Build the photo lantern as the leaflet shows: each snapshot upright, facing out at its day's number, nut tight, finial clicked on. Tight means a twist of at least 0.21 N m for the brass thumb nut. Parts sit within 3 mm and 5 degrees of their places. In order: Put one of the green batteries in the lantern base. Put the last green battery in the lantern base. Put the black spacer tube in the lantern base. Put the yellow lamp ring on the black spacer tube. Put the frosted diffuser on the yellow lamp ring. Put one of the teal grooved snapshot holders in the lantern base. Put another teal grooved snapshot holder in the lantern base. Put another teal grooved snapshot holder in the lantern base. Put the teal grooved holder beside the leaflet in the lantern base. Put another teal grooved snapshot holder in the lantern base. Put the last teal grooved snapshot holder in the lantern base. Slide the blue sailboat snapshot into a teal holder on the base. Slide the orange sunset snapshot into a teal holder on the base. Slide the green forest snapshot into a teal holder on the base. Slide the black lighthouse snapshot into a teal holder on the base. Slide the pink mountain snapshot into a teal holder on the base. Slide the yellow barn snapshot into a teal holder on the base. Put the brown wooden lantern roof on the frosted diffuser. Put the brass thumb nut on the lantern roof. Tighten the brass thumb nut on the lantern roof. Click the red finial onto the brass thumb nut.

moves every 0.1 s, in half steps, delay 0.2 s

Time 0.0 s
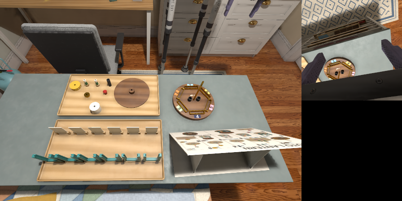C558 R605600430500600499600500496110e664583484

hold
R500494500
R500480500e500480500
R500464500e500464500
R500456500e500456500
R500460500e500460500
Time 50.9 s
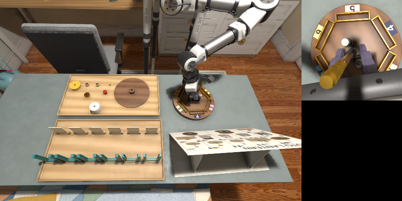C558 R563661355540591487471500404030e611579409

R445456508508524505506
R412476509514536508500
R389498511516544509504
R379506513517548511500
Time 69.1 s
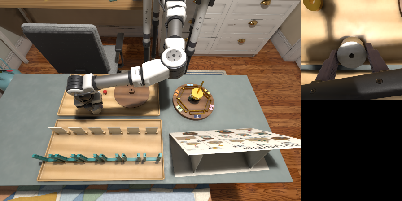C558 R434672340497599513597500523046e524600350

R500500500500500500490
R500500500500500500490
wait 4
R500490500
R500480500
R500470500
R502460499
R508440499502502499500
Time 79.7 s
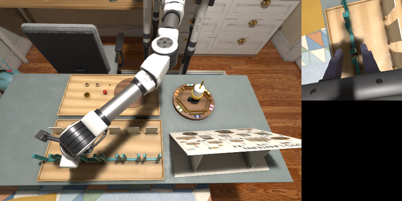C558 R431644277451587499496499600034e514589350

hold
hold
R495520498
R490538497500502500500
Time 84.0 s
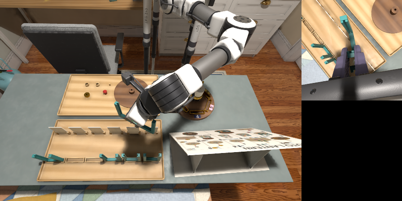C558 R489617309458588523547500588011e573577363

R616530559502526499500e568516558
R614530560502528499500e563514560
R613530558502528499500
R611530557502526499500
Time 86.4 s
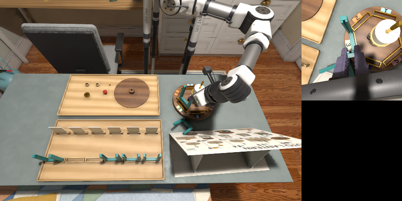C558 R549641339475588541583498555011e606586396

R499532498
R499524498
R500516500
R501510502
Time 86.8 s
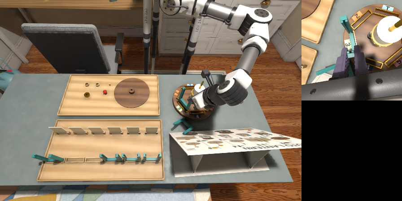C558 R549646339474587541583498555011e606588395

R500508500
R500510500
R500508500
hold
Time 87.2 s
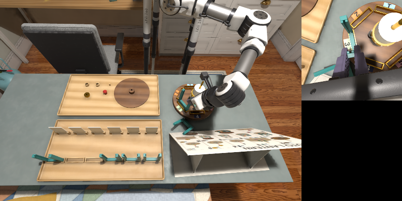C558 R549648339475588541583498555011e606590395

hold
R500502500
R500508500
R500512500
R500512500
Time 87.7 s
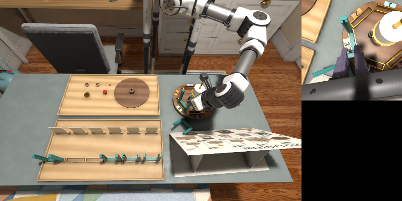C558 R549650339475588541583498555011e606590395

hold
R500502500
hold
hold
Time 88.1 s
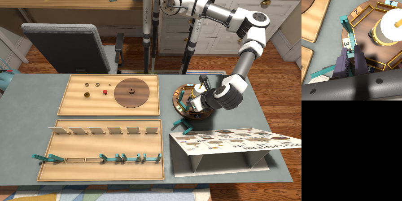C558 R549651339474588541583498555011e606591395

R500502500500500500515
R500502500500500500511
hold
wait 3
R500494500
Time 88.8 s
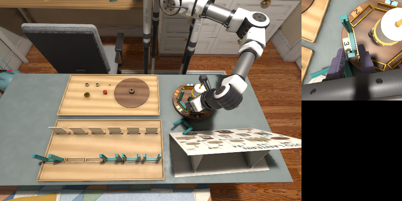C558 R549652339474588541583498555024e606591395

R500486500
R500474500
R500462500
R495448498499494496500
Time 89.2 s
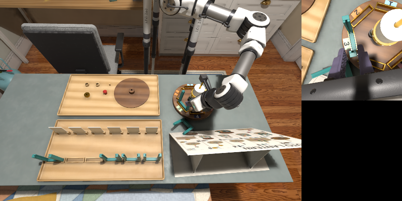C558 R549650339475588541583498555022e606591395

R487432494498484490500
R466432483496472484500
R438450470493462481500
R417476460490456480500
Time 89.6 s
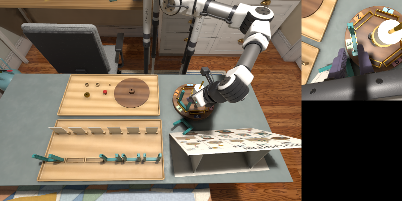C558 R548640339475589539580496560022e606584396

R407494456490454480500
R405502457491452482503
R403506457490452485500e451462448
R404506455489450487500e447464449
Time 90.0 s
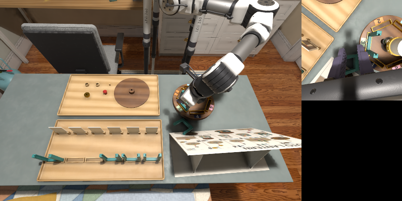C558 R532633331479594526558490581022e600575388

R404504455487450488500
R404506455488450490500
R404506455486450492500
R404504455486450492500
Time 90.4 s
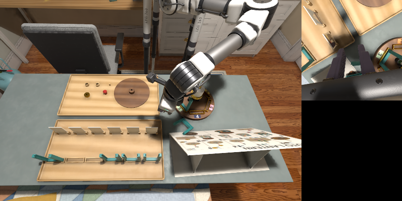C558 R512634322482598512524492597025e588568376

R404504455485450495500
R404504455484450497503
R406504454485450499500
R406502454485450501500
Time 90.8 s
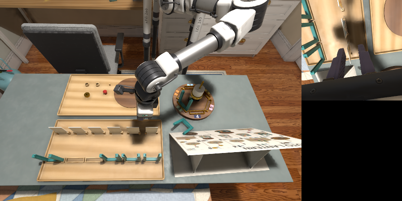C558 R491635312486599497488501599025e573563366

R406504454484450502500
R404504455482450504500
R404502455481450507500
R406502454481450507500
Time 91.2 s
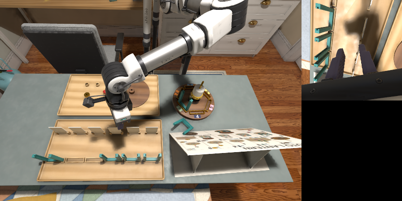C558 R471635303489598482453511588028e554559358

R404502455482452509503
R404504455481452511500
R406504454480452514500
R406502454480454514500
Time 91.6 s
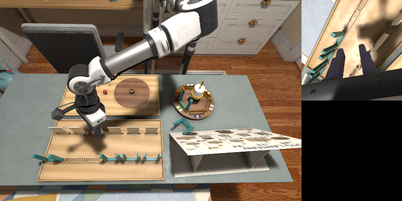C558 R450636293493594467425517564028e533560353

R406502454480454516500
R407502456479456518500
R407504456477458519500
R417512461479460518503
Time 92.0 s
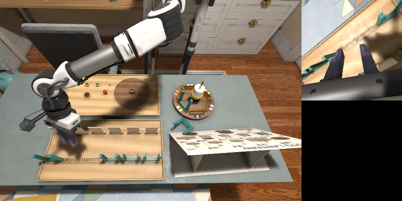C558 R430636284497588453406514532031e510566353

R435528469481464518500
R459542477486474514500
R482550487492488507500
R498540494
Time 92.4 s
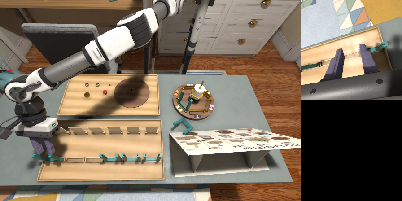C558 R412638276501581441400503502031e487576359

R504522499
hold
R502502499
hold
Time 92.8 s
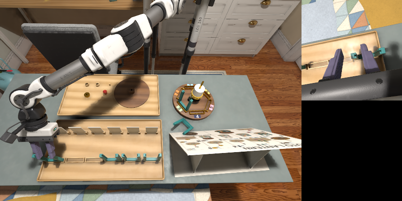C558 R410646275501579439400499497034e483582360

hold
hold
R498520501500502500500
R497538503
R497544503500502500500
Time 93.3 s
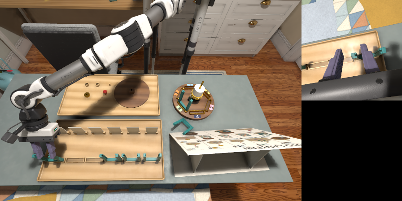C558 R410646275501579438400499497034e483582360

R498536501
R500520500
hold
hold
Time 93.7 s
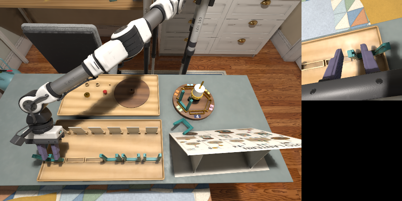C558 R410655275501579438400500498034e482587360

R500500500500500500466
hold
hold
hold
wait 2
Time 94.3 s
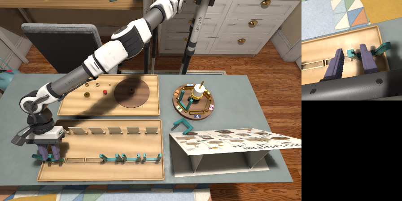C558 R410655275501579438400499498024e482587360

hold
hold
R500492500
R500484500
R500474500
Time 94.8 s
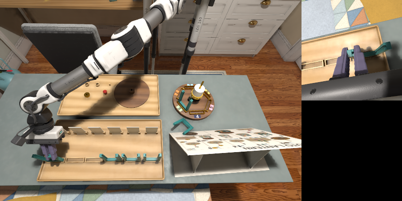C558 R410655275501579438400499498010e482587361

R500466500
R500444500
R502420499500502500500
R509396501500508500500
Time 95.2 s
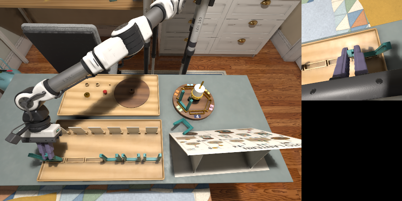C558 R409649275501579438400499498010e483584360

R523388504500518500500
R556400507500528500500
R588426512502536499500
R613458516502540499500
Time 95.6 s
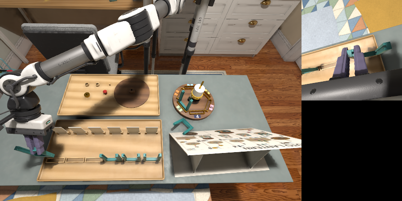C558 R413627276495578438400500508010e491571358

R622482519503540501500e679474487
R625494522503540501500e681512492
R625494520503540501500e670516509
R625492520500540500500e655510526
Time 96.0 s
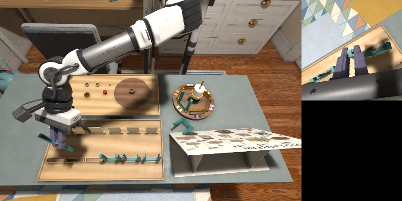C558 R436619279478579442406500535010e524558354

R624492522500540500500
R625494526503540501500
R626494528503540501500
R624494530501540502500
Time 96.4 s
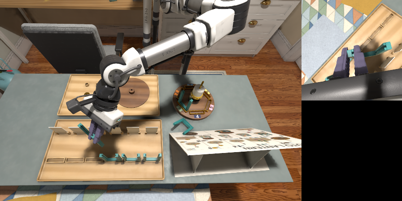C558 R463617284463579450420500560010e558560359

R622494536501542502500
R622494542502542499500
R622494546502540499500
R620494552501540502500
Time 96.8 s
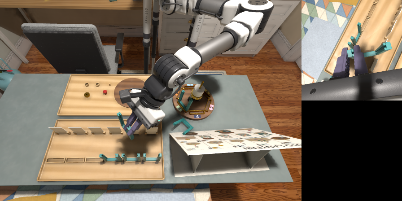C558 R489615291450579463441500581010e583568371

R619494556501542502500
R619492560501542502500
R616492566503540501500
R614494571502540499500
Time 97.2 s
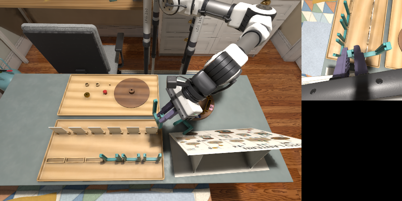C558 R514614302442579479467500594010e599579386

R614494571502542499500
R616494570501542502500
R615494573501540502500
R615494573502540499500
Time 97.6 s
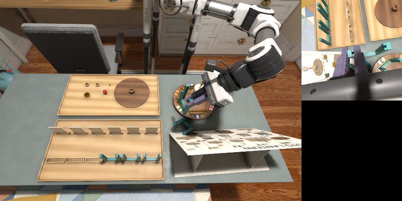C558 R538612317439579497495500600010e608586399

R614498571502540499500
R609520568502542499500
R600546561502540499500e512462538
R569574543502532499500e508444533
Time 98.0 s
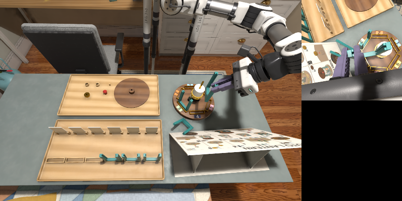C558 R562611332440579514523500597010e612589409

R541590525500524500500e503480514
R516594509
R505582502500504500500
R501568502
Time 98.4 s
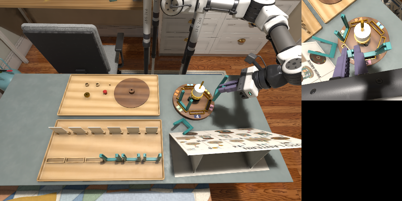C558 R575627340445579527544500590010e614584415

R500550500
R500530500
hold
hold
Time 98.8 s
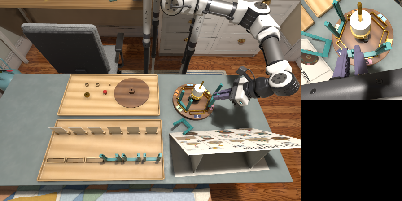C558 R575640341445579528544500590010e614591415

hold
R500516500
R500530500
R500532500
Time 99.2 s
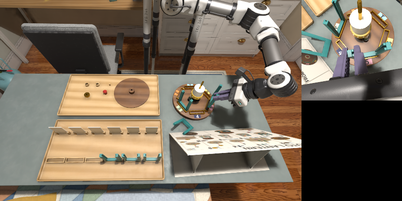C558 R575641341445579527544500590010e614592415

R503524501
R501516502
R500510500
R500508500
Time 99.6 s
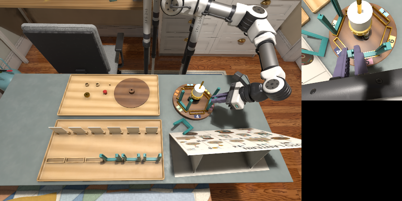C558 R575647341445579528544500590010e614595415

R500510500
hold
hold
hold
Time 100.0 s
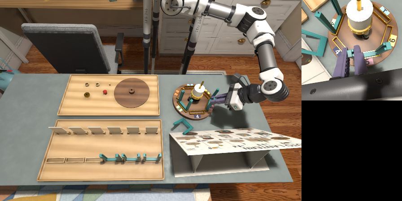C558 R575649341445579527544500590010e614596415

R500504500
R500508500
R500512500
R500512500
R500508500
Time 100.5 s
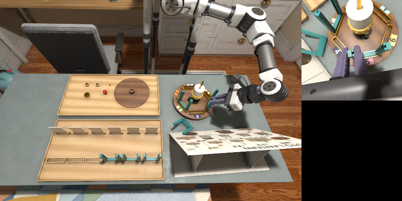C558 R575650341445579527544500590010e613597415

hold
hold
R500500500
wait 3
R500502500500500500514
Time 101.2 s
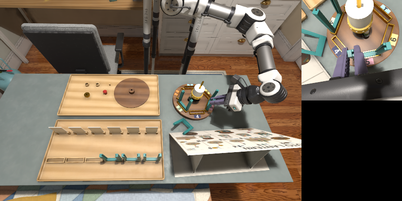C558 R575651341445579527544500590010e613597415

R500502500500500500512
hold
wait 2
R500498500
R500496500
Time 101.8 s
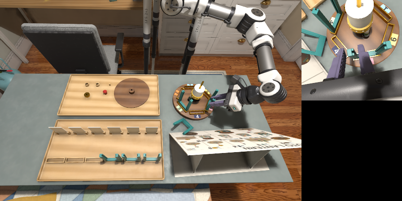C558 R575651341445579527544500590023e613597415

R500490500
R500480500
R500466500
R497452499
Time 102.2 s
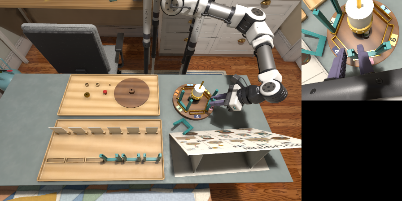C558 R575650341445579527544500590022e613597415

R490434495499498498500
R471430485500496496500
R436444471500492494500
R403468457500490494503
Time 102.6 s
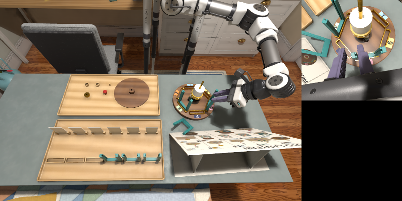C558 R574640340445579527544500590022e614592415

R389490449500490494500
R384500447500490494500e473484433
R384504447500488494500e466484432
R384504447498488494500e464490432
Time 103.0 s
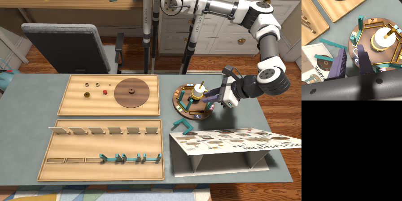C558 R556632332448582524538498592022e611587406

R382506448498488494500e456492427
R382502446498488494500
R384506447498488494500
R384504447498488494503
